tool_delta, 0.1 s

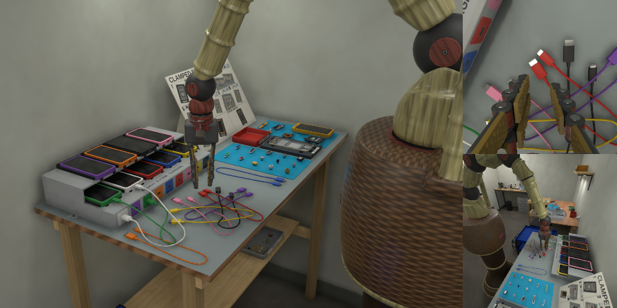R -79 598 1174, 0 100 0, 100 0 6, 26. Base. Camera 662, 0 40 91, 100 -1 0

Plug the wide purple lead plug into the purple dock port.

R514545511499500536500
